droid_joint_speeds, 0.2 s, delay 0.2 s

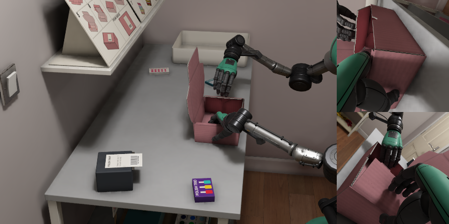R joints 42 39 -1 96 91 -88 -59, 551 -239 899, 25 29 -92, 20 92 35, 44, tips 15 17 124, 21 74 125, 4 77 125, -12 78 121, -28 80 109. L joints 71 30 -59 84 93 -51 -84, 615 -19 826, 52 -30 -80, 32 94 -14, 3, tips 13 -40 122, 21 -58 124, 5 -59 124, -12 -60 121, -28 -62 110. Torso joints 161. Base. Camera 809 1494 1706, -2 -89 -45, -100 3 -2

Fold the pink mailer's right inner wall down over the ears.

[0.05, 0.05, -0.34, 0.15, -0.47, 0.05, 0.07, 0.51, 0.000, 0.000, 0.000, -0.005, 0.005, 0.002, 0.000, 0.000, 0.000, 0.000, 0.000, 0.000, 0.000, 0.000, 0.000, 0.00, 0.00, 0.00, 0.00, 0.00, 0.00, 0.00, 1.00, 0.000, 0.000, 0.000, 0.000, 0.000, 0.000, 0.000, 0.000, 0.000, 0.000, 0.000, 0.000, 0.000, 0.000, 0.000, 0.000, 0.000, 0.000, 0.00]
